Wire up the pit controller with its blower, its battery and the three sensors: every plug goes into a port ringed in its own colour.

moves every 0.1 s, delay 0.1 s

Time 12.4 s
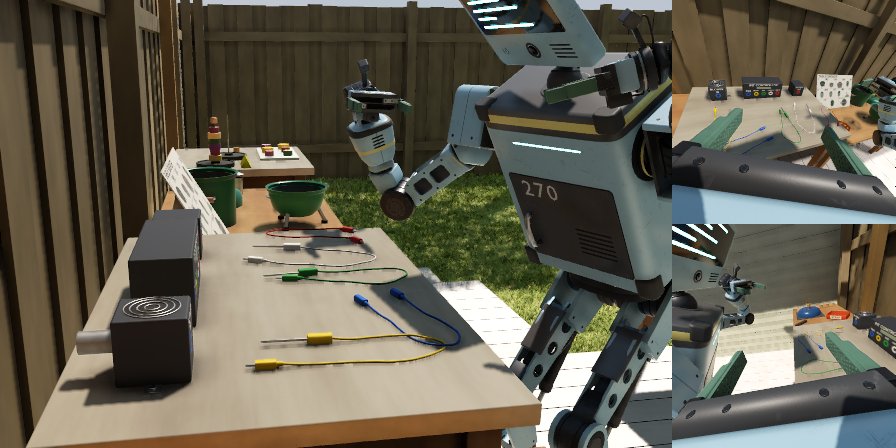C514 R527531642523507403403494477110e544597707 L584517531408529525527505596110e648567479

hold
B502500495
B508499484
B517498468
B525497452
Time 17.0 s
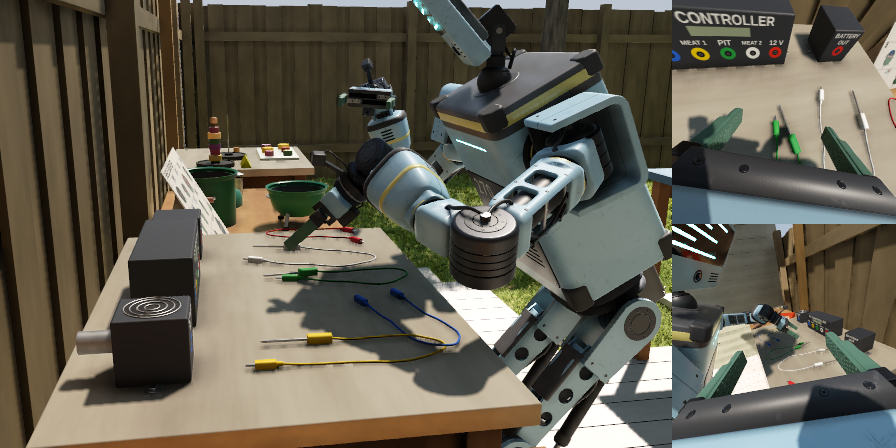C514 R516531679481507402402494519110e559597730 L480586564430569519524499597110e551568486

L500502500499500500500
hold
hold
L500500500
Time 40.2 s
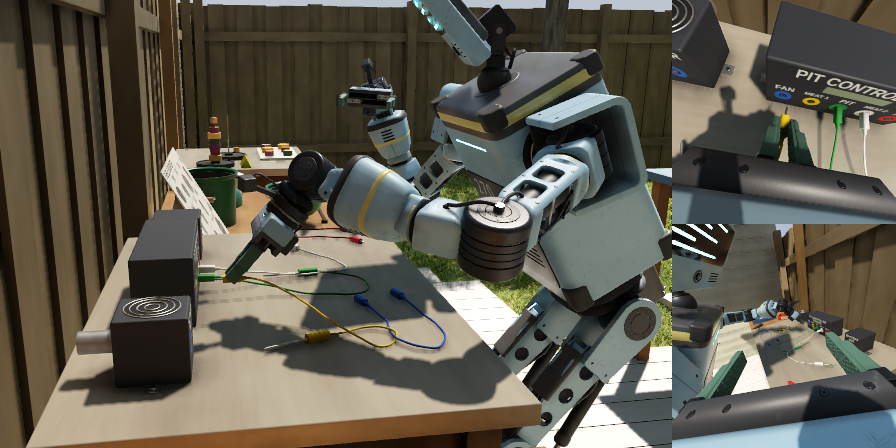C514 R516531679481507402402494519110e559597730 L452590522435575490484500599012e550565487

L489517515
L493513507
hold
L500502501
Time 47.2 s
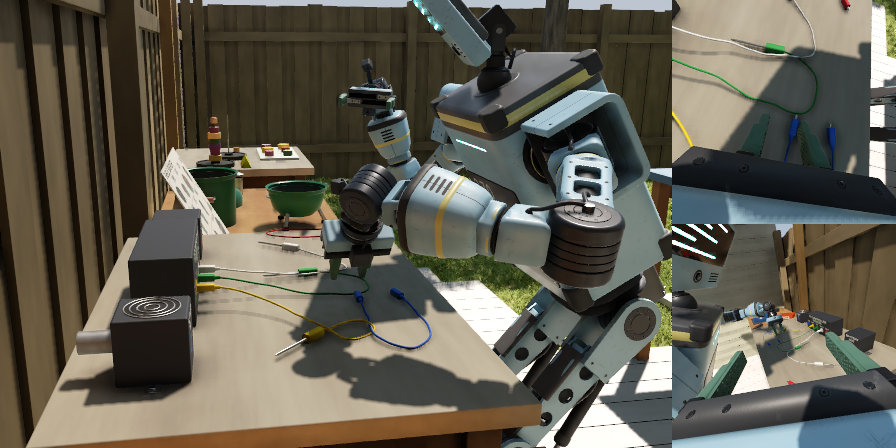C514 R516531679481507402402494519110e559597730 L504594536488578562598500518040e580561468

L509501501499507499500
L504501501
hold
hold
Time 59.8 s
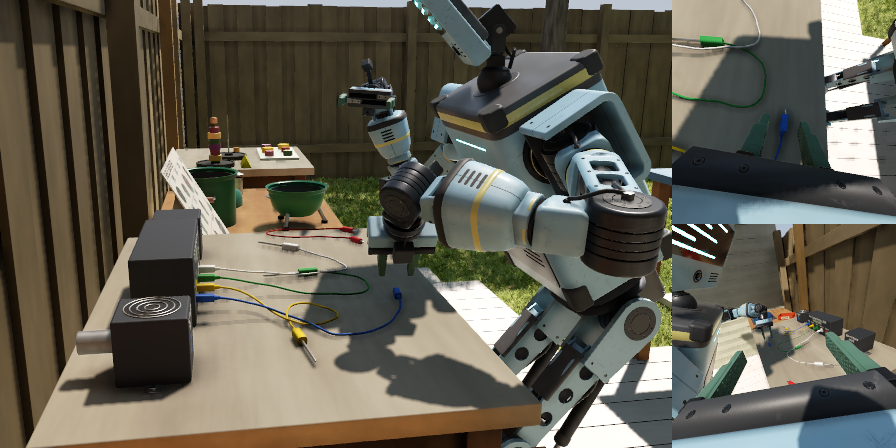C514 R516531679481507402402494519110e559597730 L525594539499579562600500502040e591556465

hold
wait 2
L500504502500500500484
L501509505500499500500
L502517507500498500500
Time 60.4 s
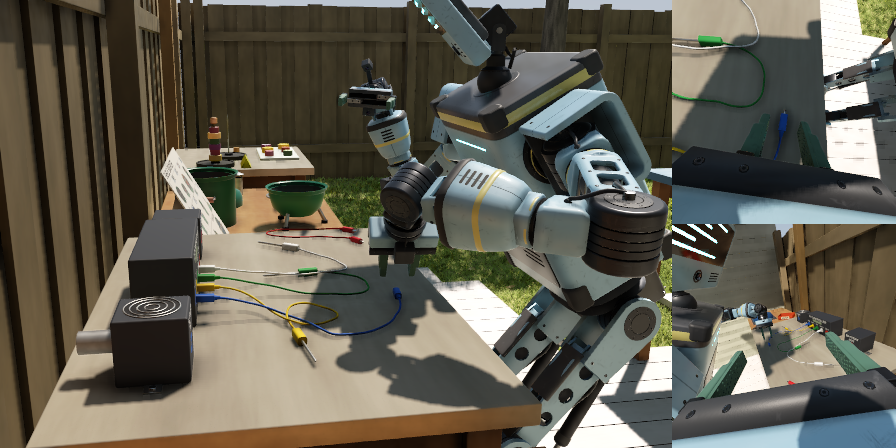C514 R516531679481507402402494519110e559597730 L525595540498579562600500502040e591557465

L502522508500497500500
L501521506
L501516502
L500510500
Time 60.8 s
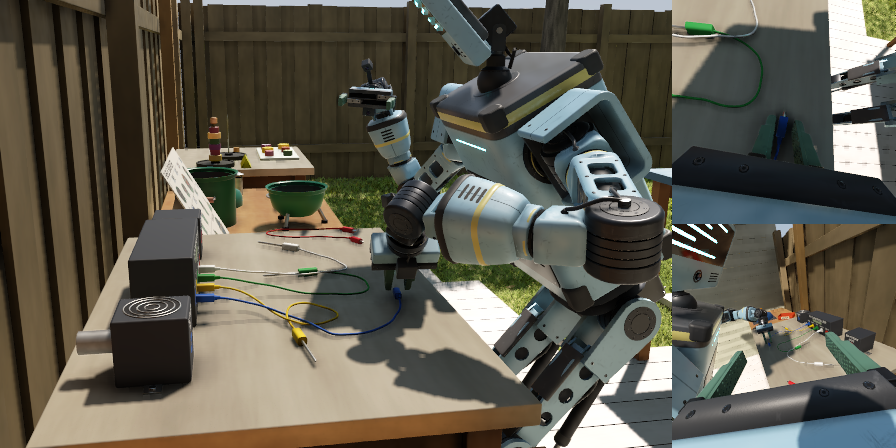C514 R516531679481507402402494519110e559597730 L526603543497579562600500505024e592559465

L500506499
L500503500
hold
L500503499500500499476
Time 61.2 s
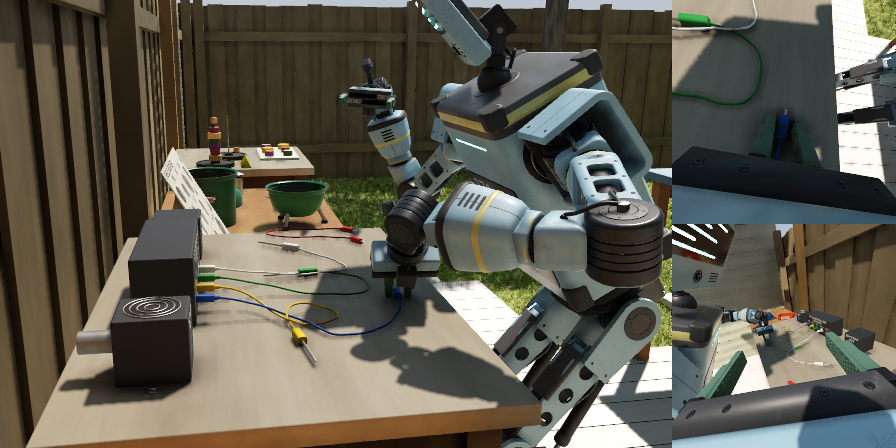C514 R516531679481507402402494519110e559597730 L526605543496578562600500506024e592560465

hold
L501503500499500499500
hold
hold
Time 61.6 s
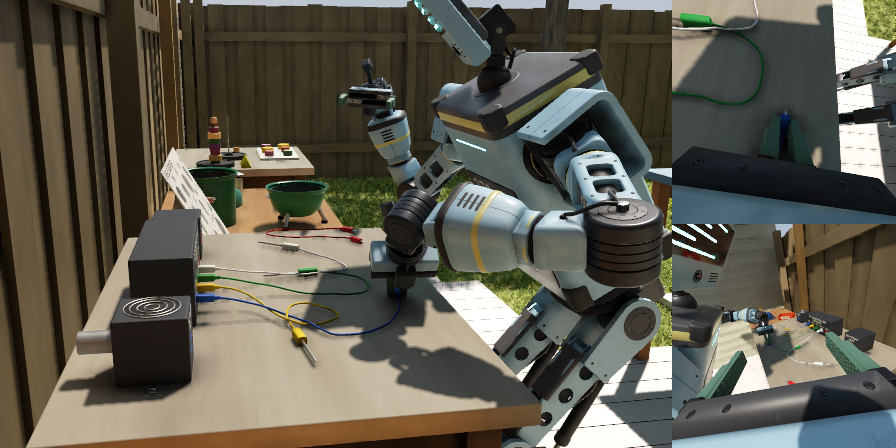C514 R516531679481507402402494519110e559597730 L526605543496578562600500506012e592560465

hold
L501497499
L500490498
L496477496
L493467493500499500500e498489498
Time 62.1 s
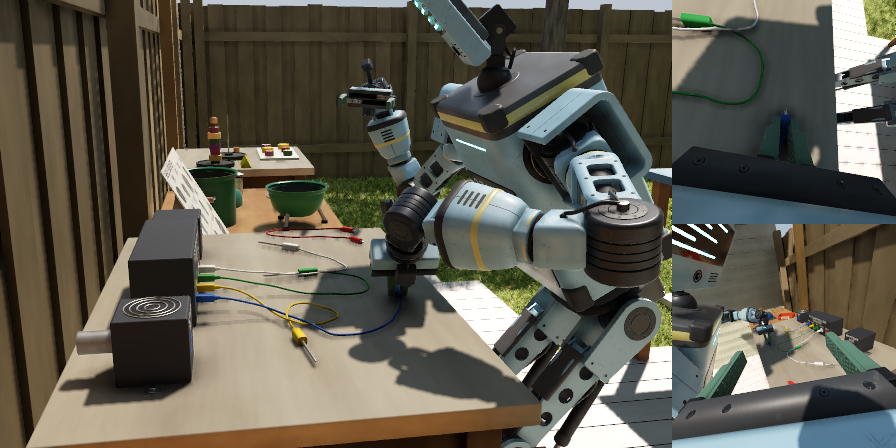C514 R516531679481507402402494519110e559597730 L526603542497579562600500506012e592559465

L487463488500496500500e497487498
L482466483500491500500
L478479479500486500500
L475491477500483500500
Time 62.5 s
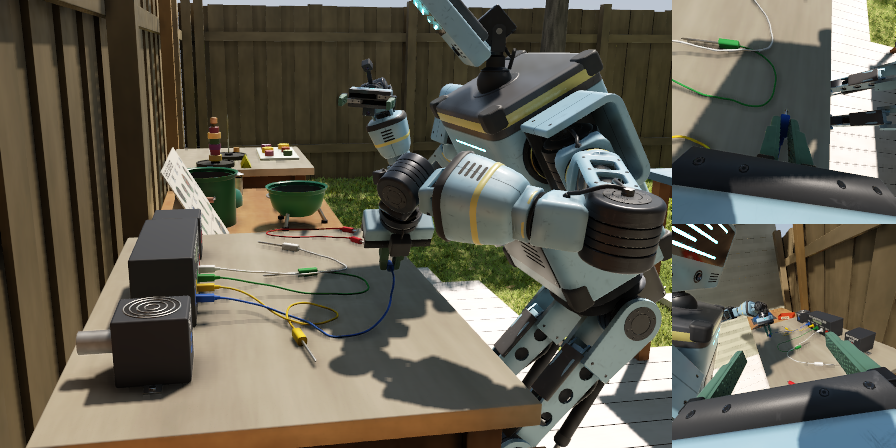C514 R516531679481507402402494519110e559597730 L521589537493579561599500512012e591555465

L474498476500481500500
L474500475500481501500
L475500475500481501500
L475500475500481500500
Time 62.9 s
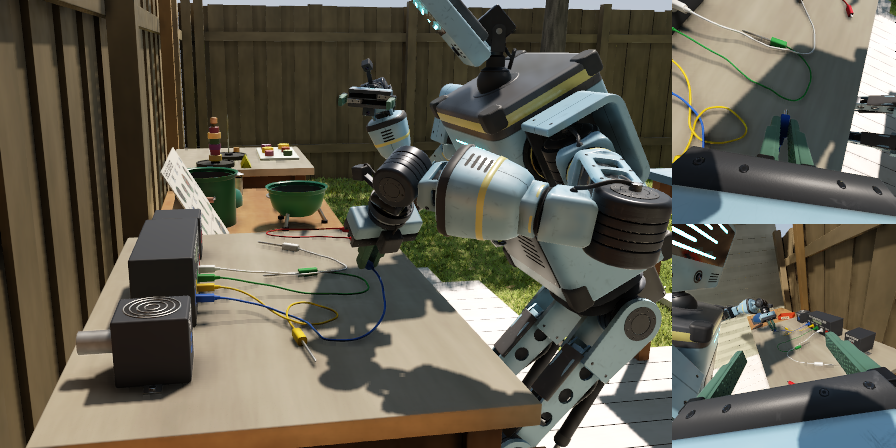C514 R516531679481507402402494519110e559597730 L508587526475579556591500541012e593553464

L474500475500480500500
L474500475499481500500
L475499475499481500500
L475499475500481501500
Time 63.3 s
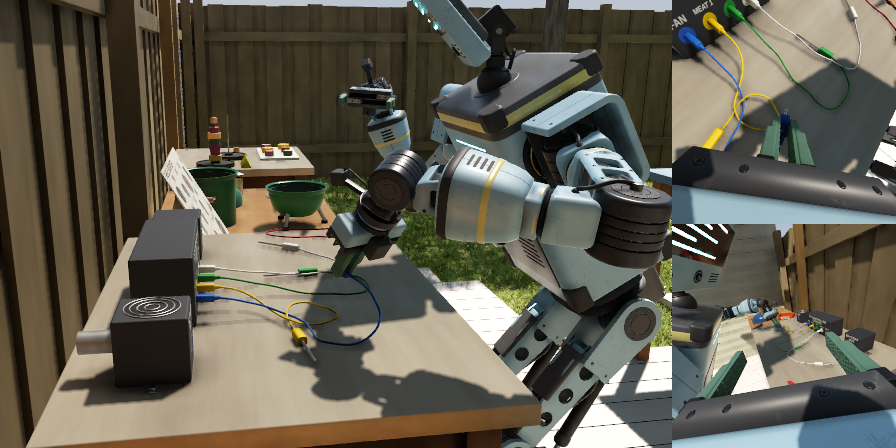C514 R516531679481507402402494519110e559597730 L499587516462579548578499563012e592554464

L475499474500480501500
L476499474499481500500
L476499474499481500500
L476500474500480500500e490499502
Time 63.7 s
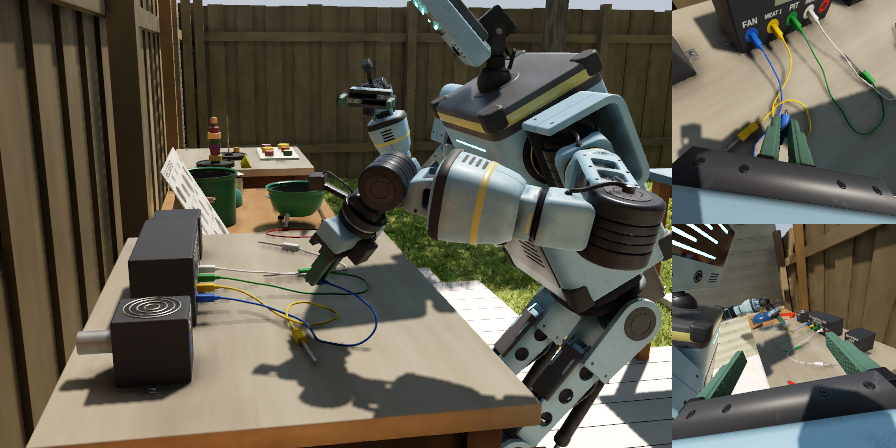C514 R516531679481507402402494519110e559597730 L488586505450579536557500582012e589554465

L476500474500480501500
L476499474499481501500
L477500474499481500500
L476499473500481500500
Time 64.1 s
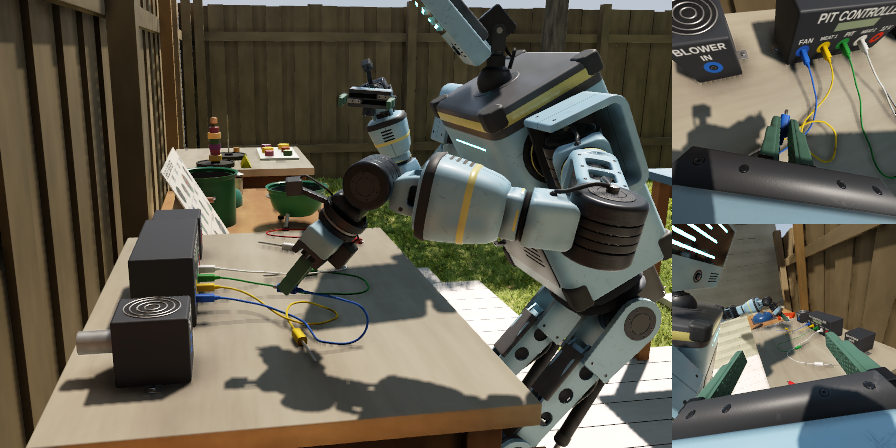C514 R516531679481507402402494519110e559597730 L476586493441579517528500596012e582555466

L477499473500481500500
L477500473499481500500
L477503474499481500500
L477507474500482500500
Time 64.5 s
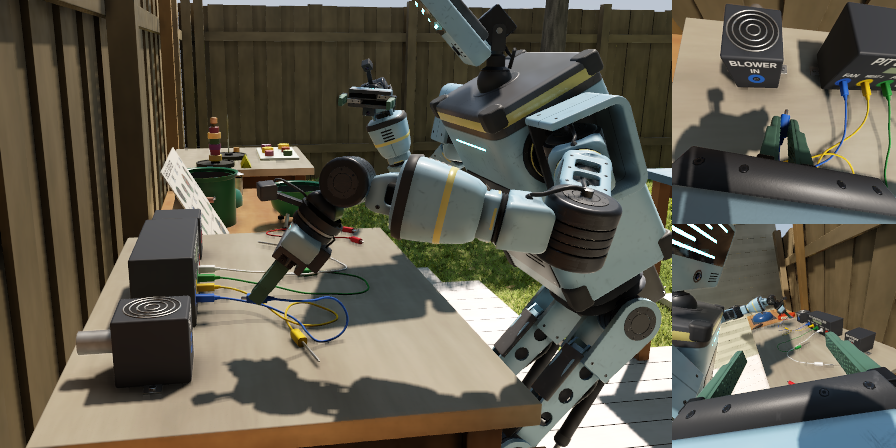C514 R516531679481507402402494519110e559597730 L467586482438579502503500600012e576556469

L479517477500488500500
L483526483499494501500
L489525489
L494516494
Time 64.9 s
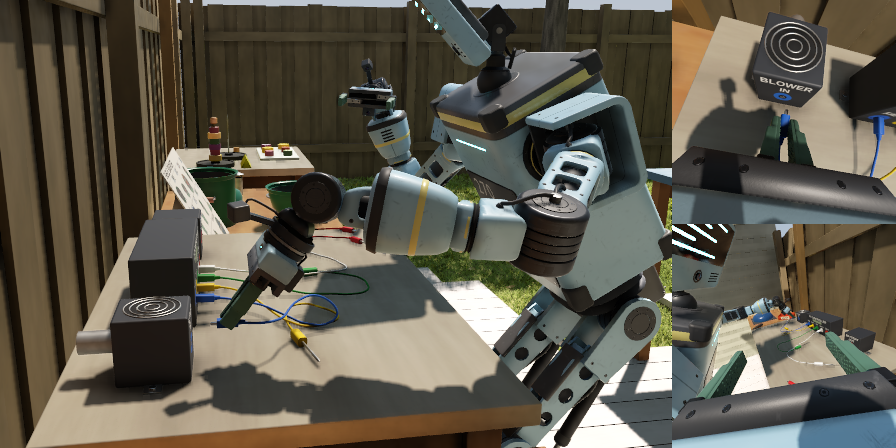C514 R516531679481507402402494519110e559597730 L458594472439579490484500599012e568560473

L497507498500500500500
hold
hold
hold
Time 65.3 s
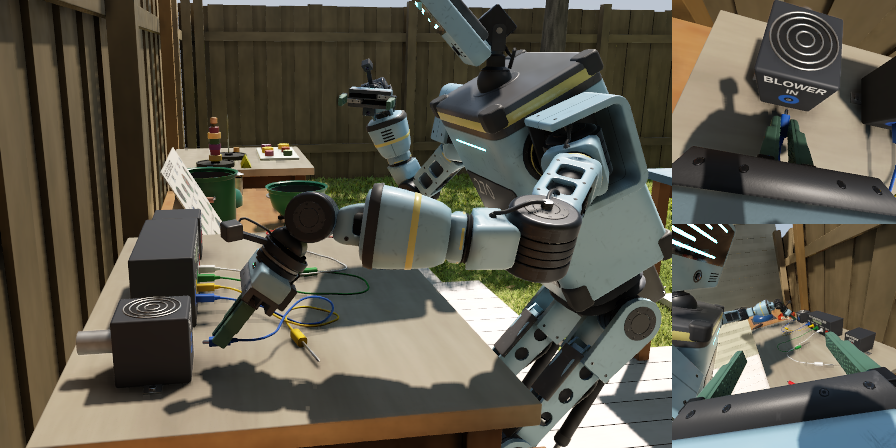C514 R516531679481507402402494519110e559597730 L456597471439578490484500599012e567561474

hold
L496500499
L493500499
L492500499
L493500499
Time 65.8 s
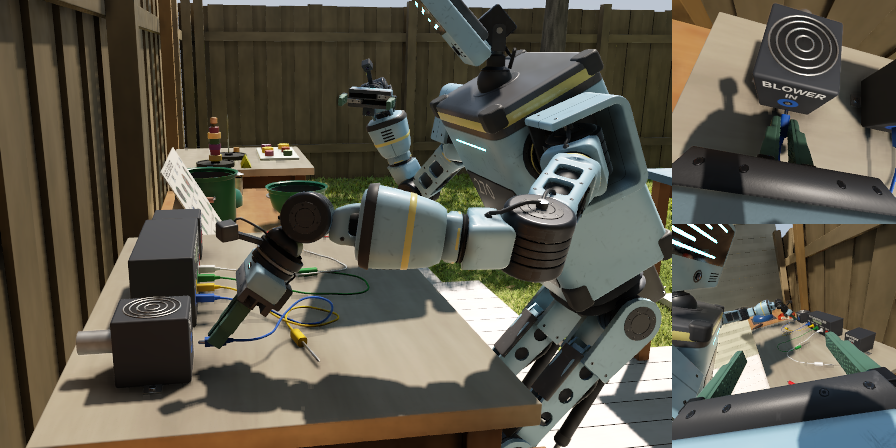C514 R516531679481507402402494519110e559597730 L454597471439579490484500599012e565561475

L494500499
L494500499
L494500499
L493500499
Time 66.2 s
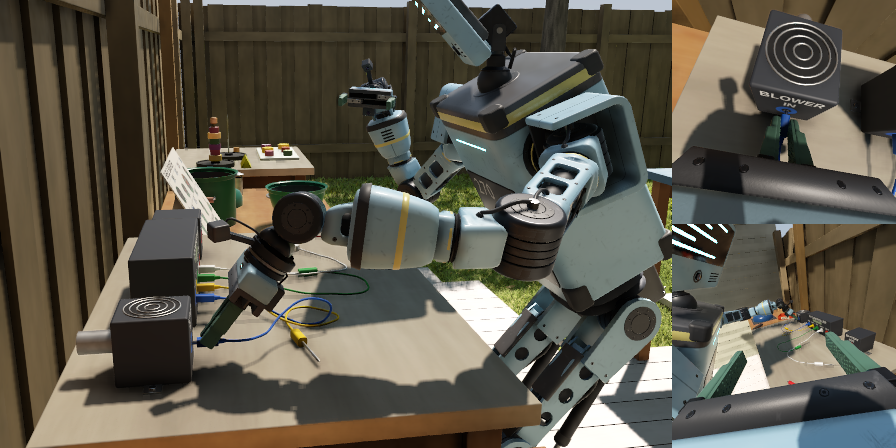C514 R516531679481507402402494519110e559597730 L452597471439579490484500599012e562561476

L494500499
hold
hold
L493500499
L491500499
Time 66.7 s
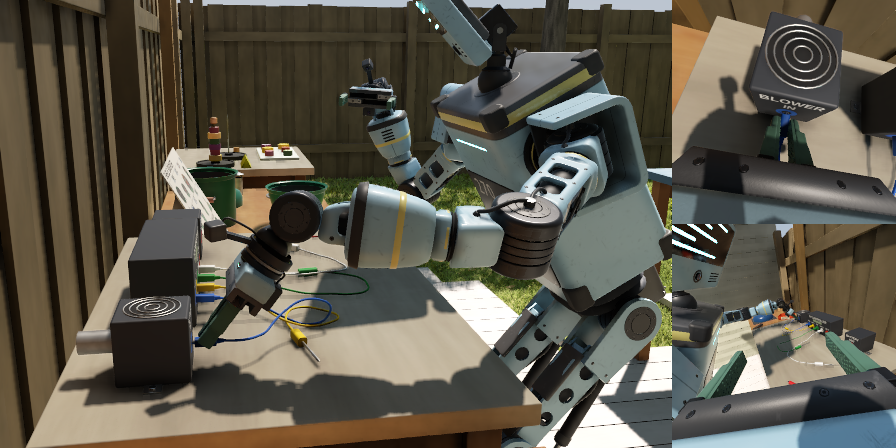C514 R516531679481507402402494519110e559597730 L452597470440579491484500599012e561561477

L490500498
L490500498
L490500498
L489500498
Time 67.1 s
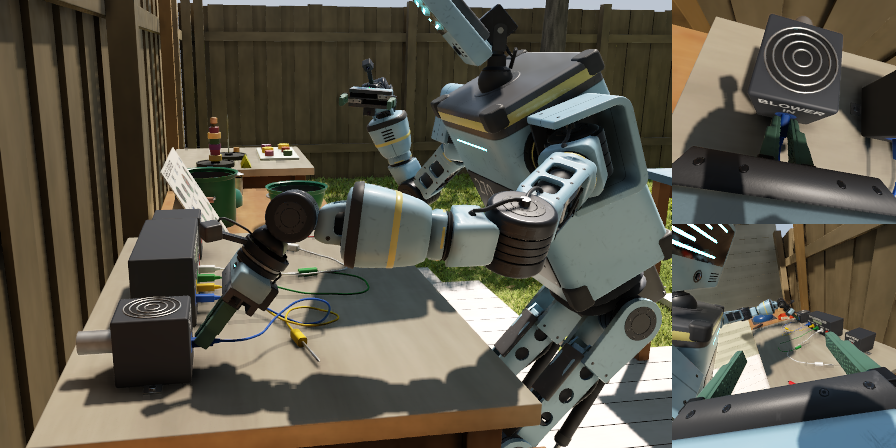C514 R517531679481507402402494519110e559597730 L450597470440580491484500599012e560561478

L489500498
hold
hold
L494500499
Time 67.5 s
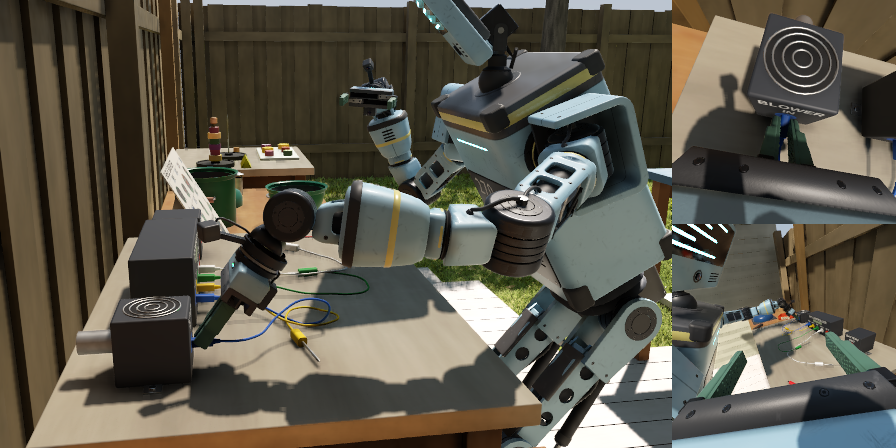C514 R517531679481507402402493519110e559597730 L450597470441580491484500599012e559561478

L498500500
L500500500
L501500501e505497496
L501500501
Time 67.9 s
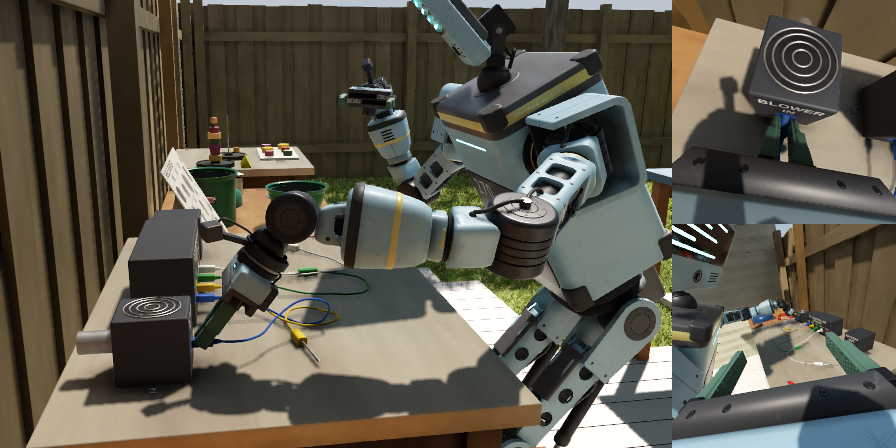C514 R516531679481507402402494519110e559597730 L450597470439579490484500599012e561560477

hold
hold
L502499501500500500528
hold
hold
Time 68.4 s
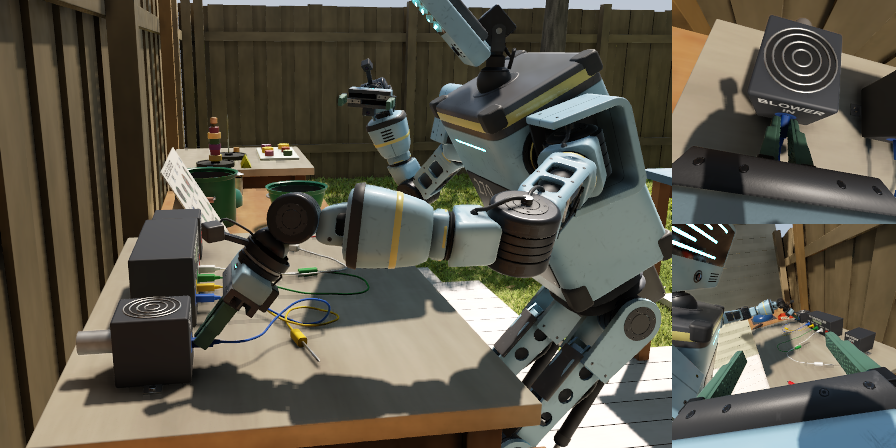C514 R516531679481507402402494519110e559597730 L450597470439578490484500599013e561560476

hold
hold
hold
L501498500
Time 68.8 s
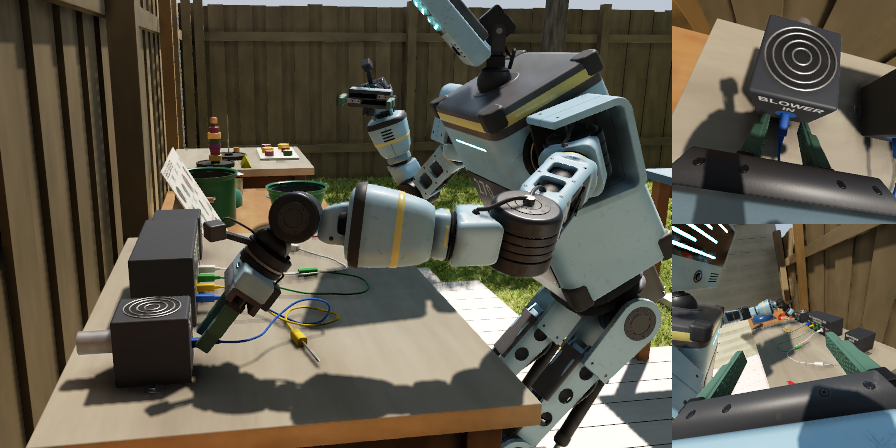C514 R516531679481507402402494519110e559597730 L451596471439578490484500599040e562560476

L503494500
L508485501
L514475502
L519466503
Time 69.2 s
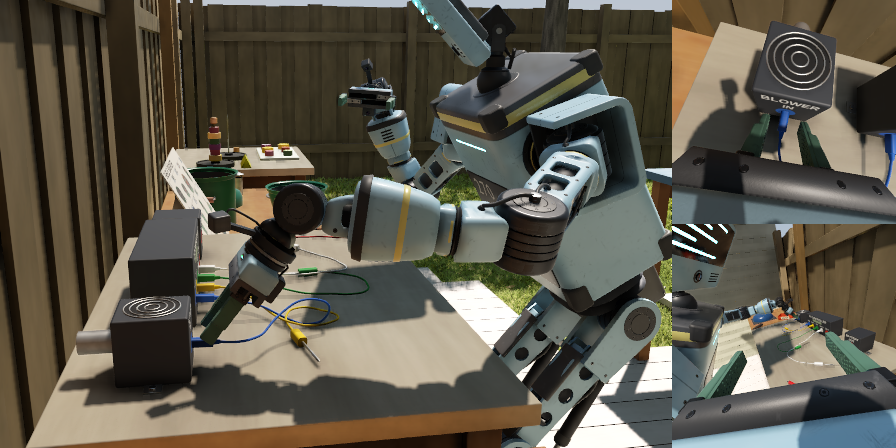C514 R516531679481507402402494519110e559597730 L454590471439578490484500599040e564558474

L524461504
L525461504
L523464504
L518473503
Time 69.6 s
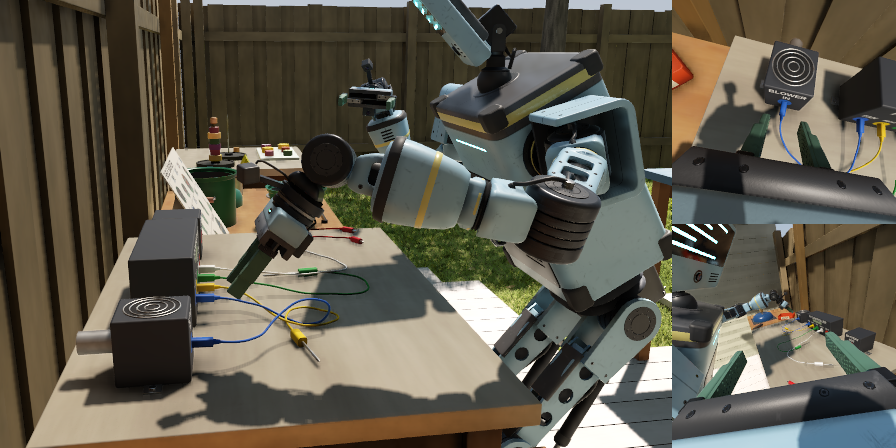C514 R516531679481507402402494519110e559597730 L465574473439578490484500599040e572552470

L512482502
L507491501
hold
hold
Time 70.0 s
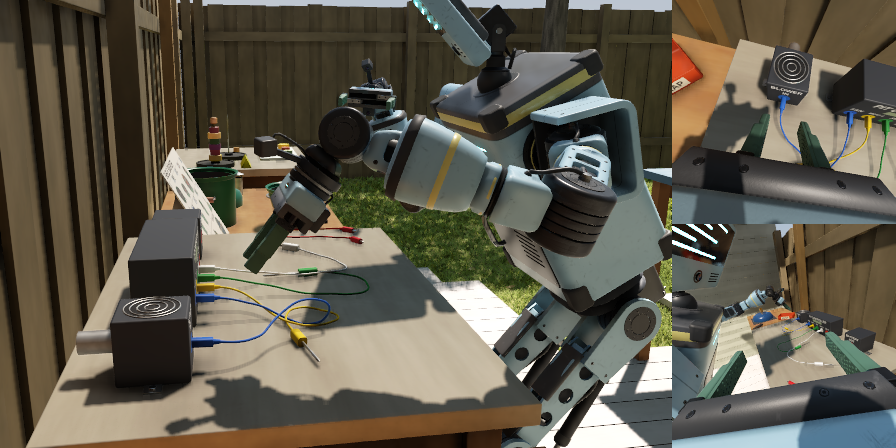C514 R516531679481507402402494519110e559597730 L468569473439578490484500599040e574550469

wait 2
R499500499
R498501497501499501500
R497502495502497501500
R496503493502496501500
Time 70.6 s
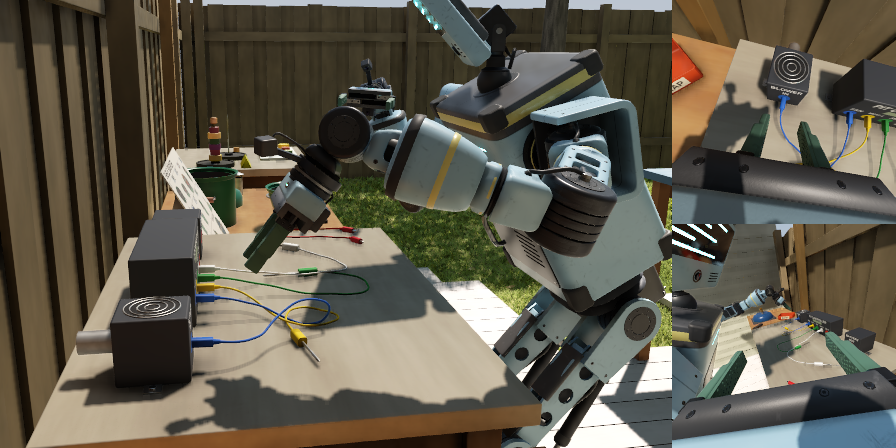C514 R515532678482508402402493518110e558597730 L468569473439578490484500599040e574550469

R495504490503495502500
R494505488504495502500
R493506486505494502500e488495499
R493507485505493503500
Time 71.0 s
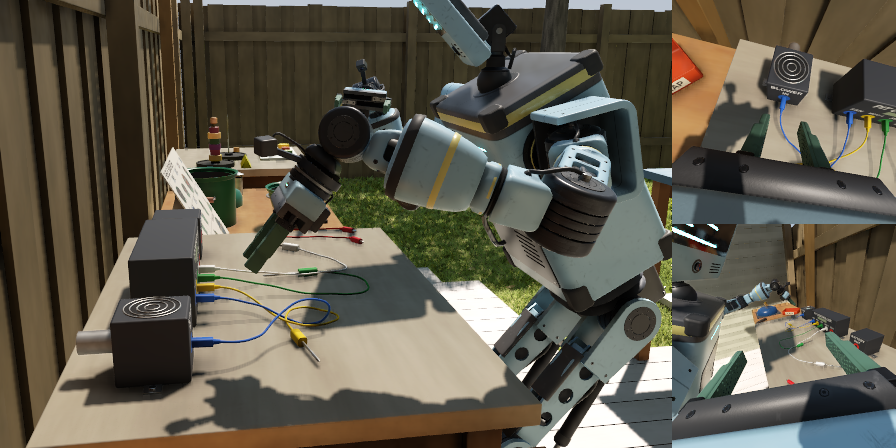C514 R513533674488511401401490511110e556595731 L468569473439578490484500599040e574550469

R493509483505492503500
R492511482506491503500
R492512481507491504500
R493513480507490504500
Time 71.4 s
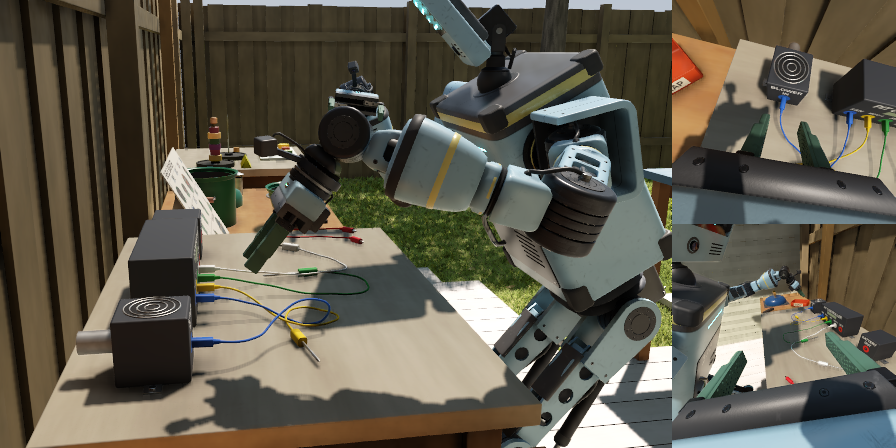C514 R510537667499519402401485498110e550592730 L468569473439578490484500599040e574550469

R493515480508490504500e486488501
R493517480508490504500e487486502
R494519481509489504500e487486501 L500499500
R495521482509489503500e487486500
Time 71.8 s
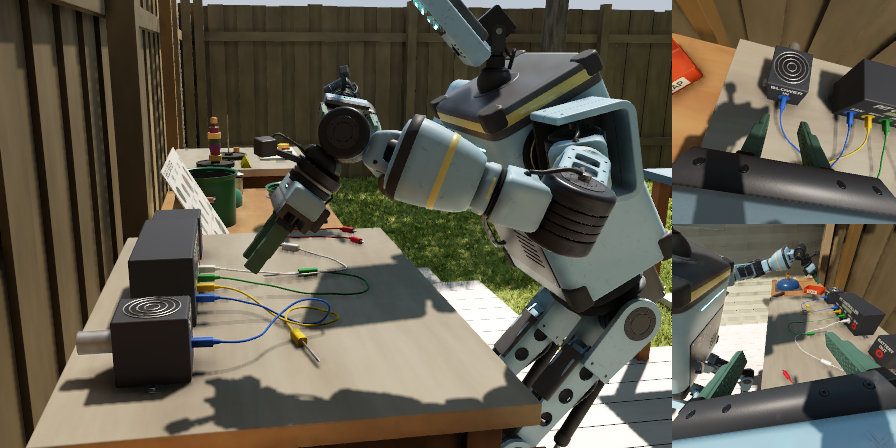C514 R507543658513531406404481481110e544587730 L468569473439578490484500599040e574551469

R495523483509489503500e488486501
R496524485509490503500e489485502
R497525488509490503500e490485502
R497526490509490503500e491485501
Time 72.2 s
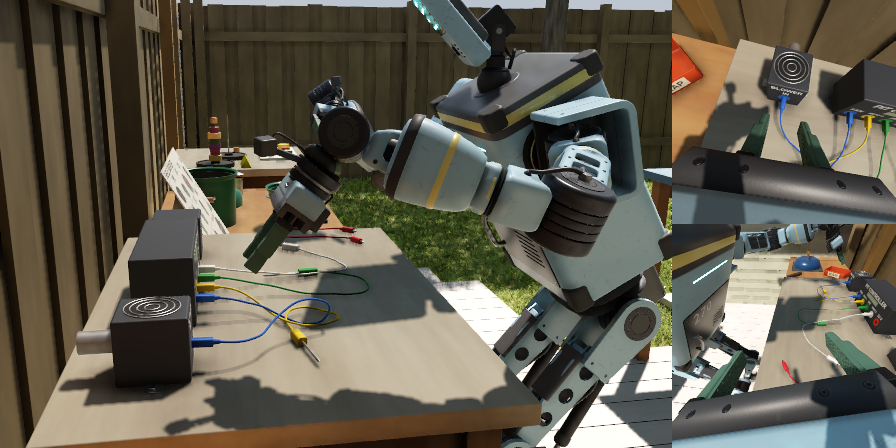C514 R505555650528546415410480460110e537580730 L468569473439578490484500599040e574551469

R497527493509490502500e492485501
R498527496509490502500e493485502
R499527498508491502500e493485502
R499527500508492501500e494486502
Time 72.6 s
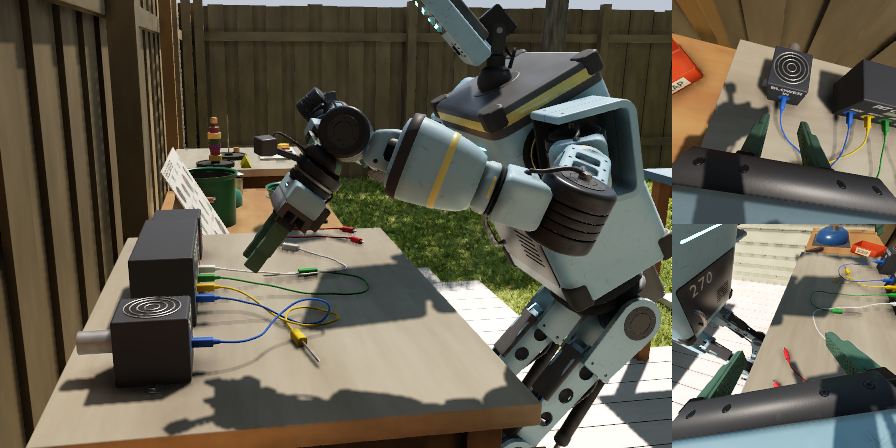C514 R504565647537556426417484446110e534575731 L468569473439578490484500599040e574550469

R499526503508492501500e495488502
R499524505507493501500e496488502
R500523507507493500500e497489502
R500521508506494500500e498490502
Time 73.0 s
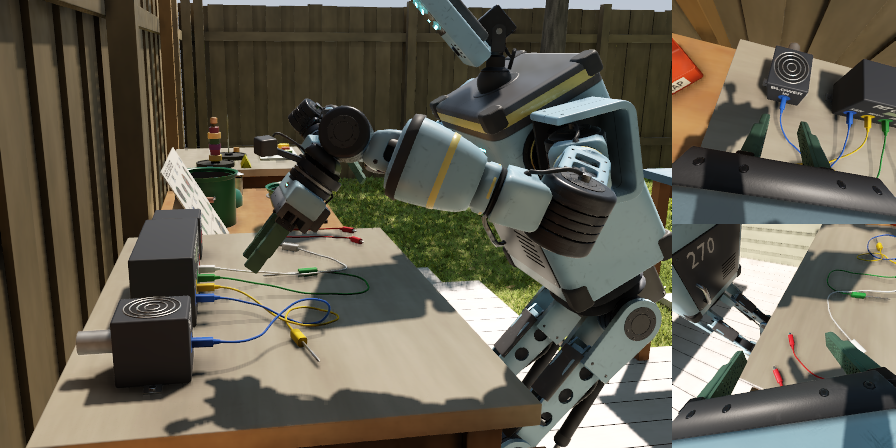C514 R504577648545565439426490434110e532568732 L468569473439578490484500599040e574551469

R500520508506495500500e499491502
R501518508505495500500e499492502
R501515508504496499500e499492502
R500513508504497499500e500495502
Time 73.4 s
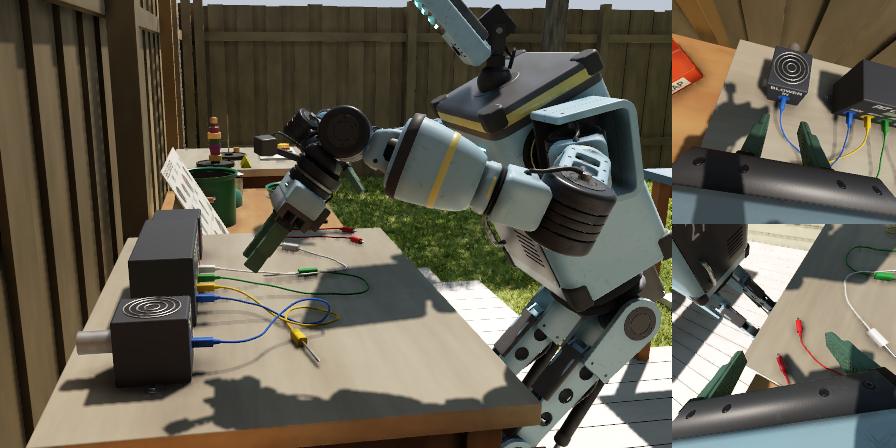C514 R504586652550569449431496427110e532565733 L468569473439578490484500599040e574551469

R500509507503497500500e499494501
R501507505502498500500e500496501
R501505503501499500500e501499501
R500504502501499500500e500499500
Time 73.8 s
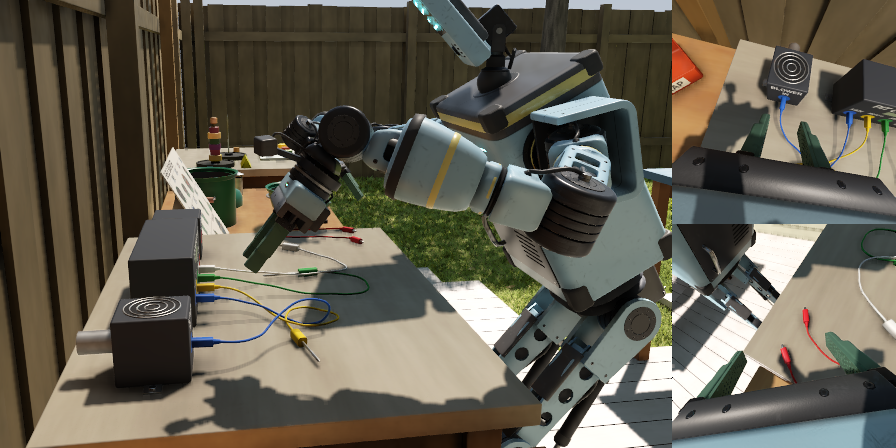C514 R504589654552571453434499425110e532563733 L468569473439578490484500599040e574550469

hold
hold
hold
R501503500501499500460
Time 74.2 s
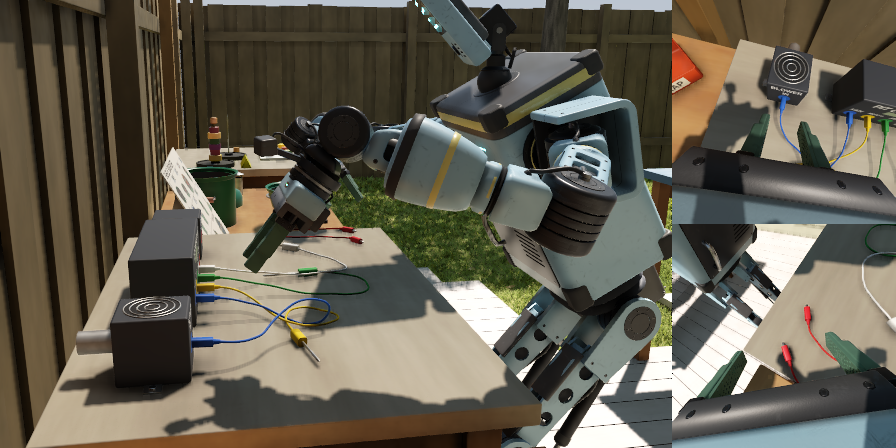C514 R504590655553571454434500424110e532563733 L468569473439578490484500599040e574550469

R502506500501498501460
R502509500501497502460
R502510500502496503460
R503511499502496502460
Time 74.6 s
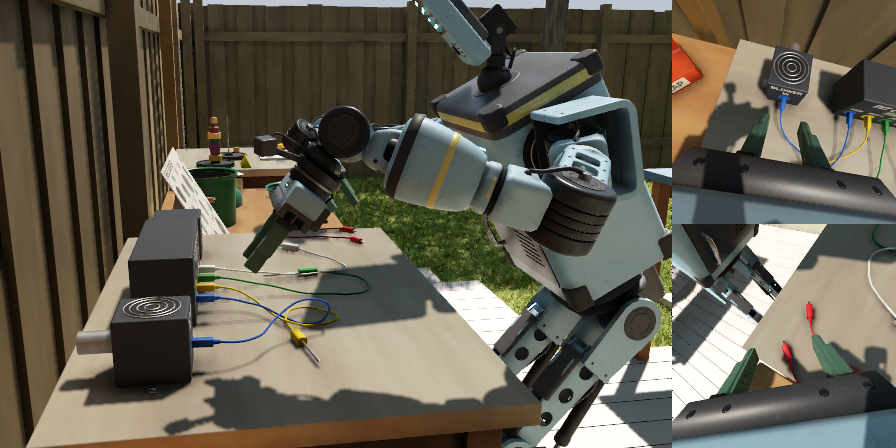C514 R505593655553573457437500422068e531564733 L468569473439578490484500599040e574550469

R502510499502496502464
R502510500502496502500
R502511500502496503500
R502514500502496503500
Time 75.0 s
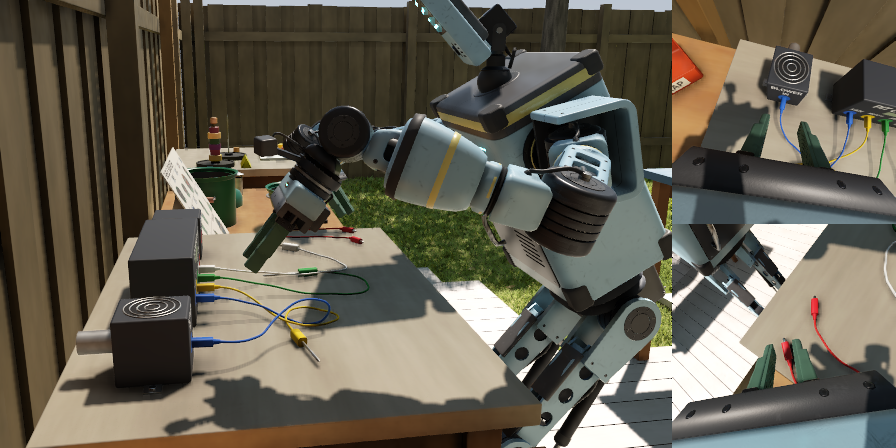C514 R506597655553576462442500419024e530565731 L468569473439578490484500599040e574550469

R502517500501496502500
R501517500501498501500
R500514500
R500510500
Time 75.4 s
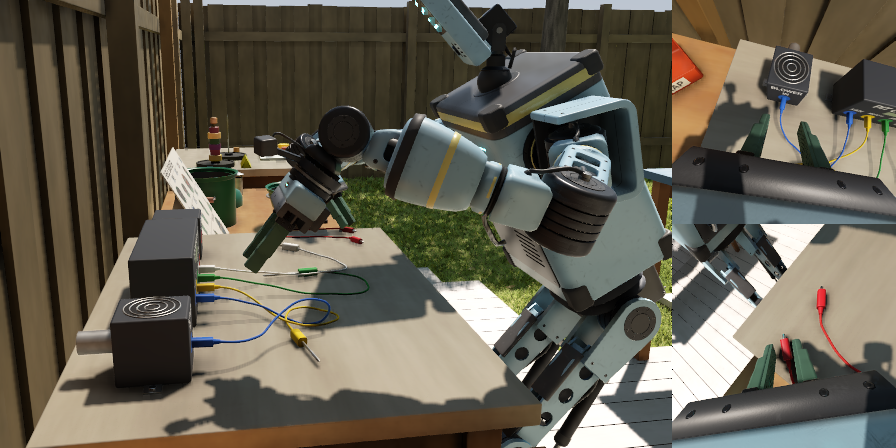C514 R507604655553578466446500416024e530567731 L468569473439578490484500599040e574550469

R500507500
R500504500
hold
R500502500500500500476
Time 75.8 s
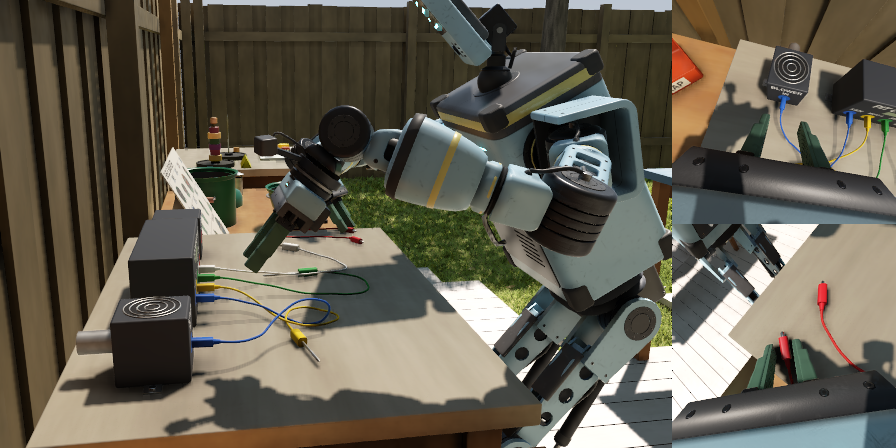C514 R507606655552578466445500416024e531568731 L468569473439578490484500599040e574550469

hold
hold
hold
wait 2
R499497498
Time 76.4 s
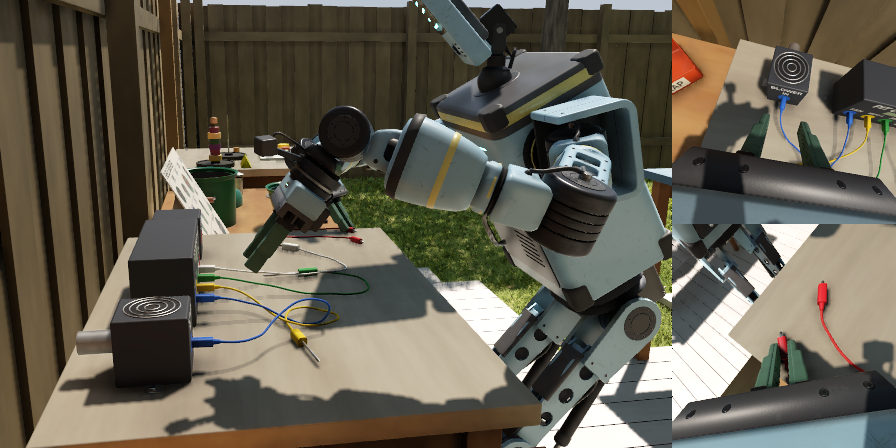C514 R507606655553578466445500416012e531568731 L468569473439578490484500599040e574550469

R498489496
R495476492
R492468487500502500500
R488470480500508500500
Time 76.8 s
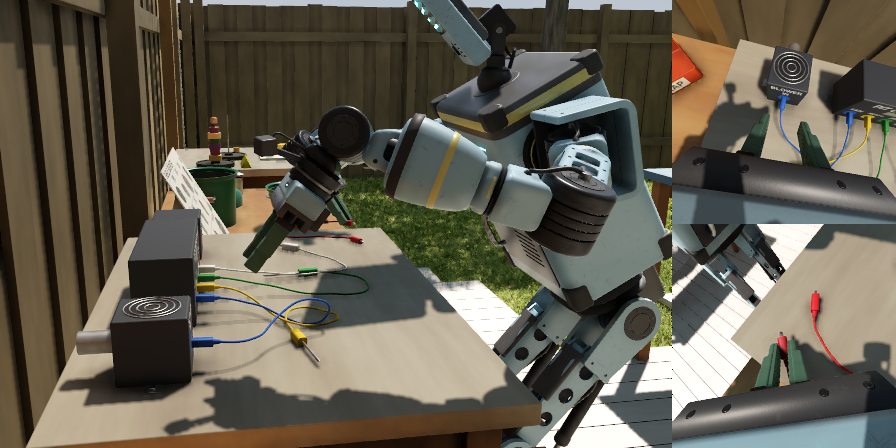C514 R505599652552578466445500416012e529567729 L468569473439578490484500599040e574550469

R485478475500514500500e488493491
R484488473499518500500e492497493
R484496474499519500500e495500494
R483499474500520500500e496501495
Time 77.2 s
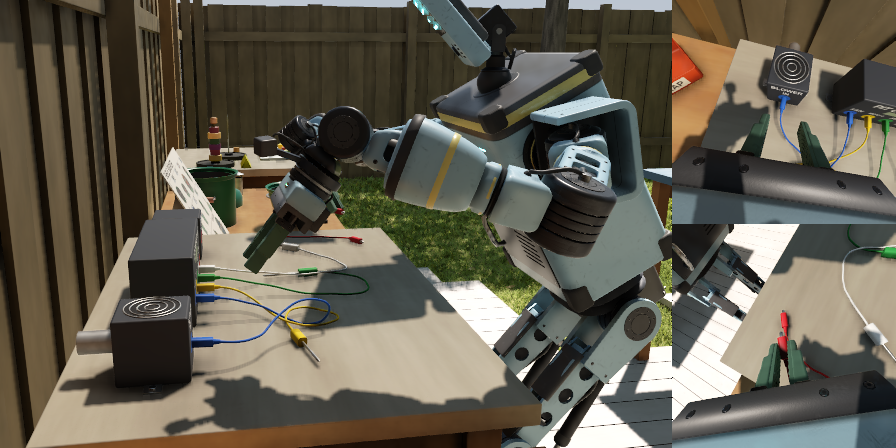C514 R498592640542578454426500432012e523565724 L468569473439578490484500599040e574550469

R483500475500520500500
R483500475500520500500
R484499475500519500500
R484499475500519500500
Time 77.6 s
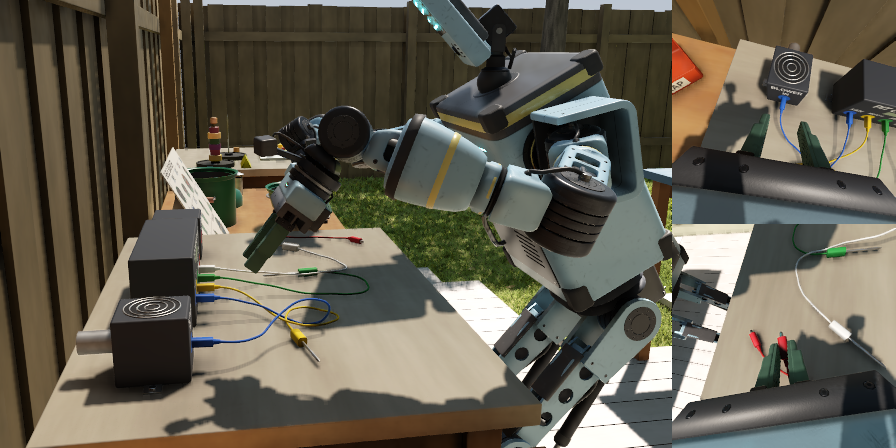C514 R492591631529578445411500454012e522566722 L468569473439578490484500599040e574550469

R483500476500520500500
R483500476499520500500
R483499476499519500500
R483499476500519500500
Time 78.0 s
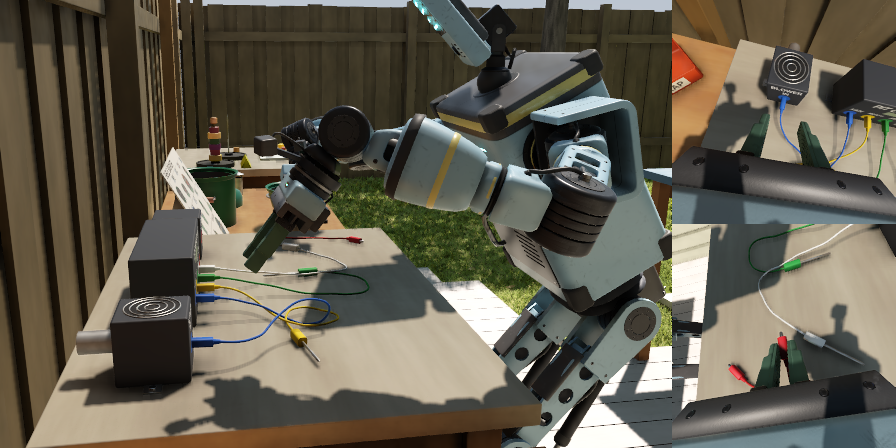C514 R484591620512578439402500481012e519566719 L468569473439578490484500599040e574550469

R483500476500520500500
R483500477500520500500
R483500478500520500500
R483500477500520500500
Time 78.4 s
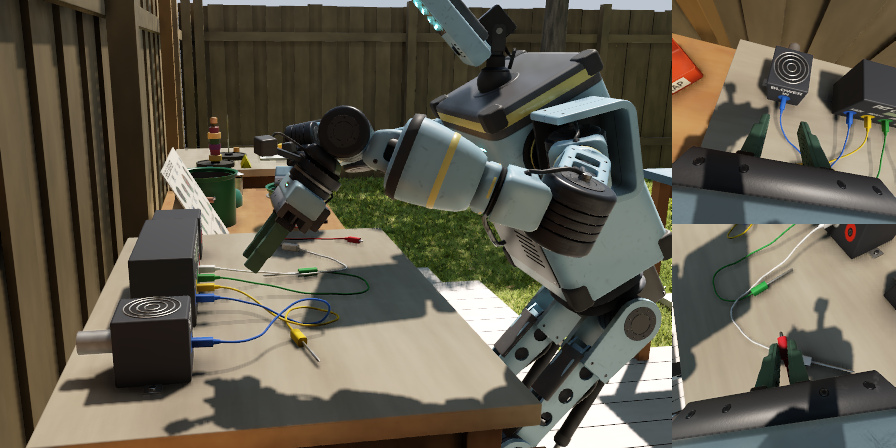C514 R477591610494578438401500510012e515567713 L468569473439578490484500599040e574550469

R483499477500520500500
R483499477500520500500
R483500478500520500500
R484500478500519500500
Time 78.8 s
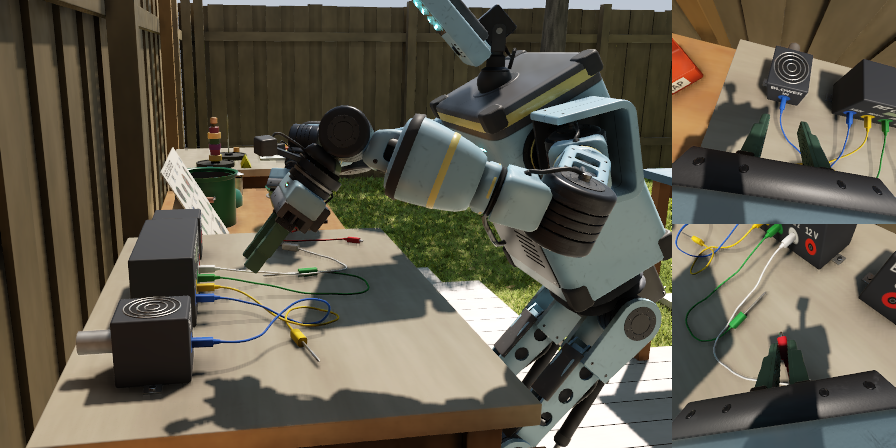C514 R469591599474578443409500542012e509567701 L468569473439578490484500599040e574550469

R484500478500519500500
R483500479500520499500
R484500479500520499500e490495468
R484500479501520500500
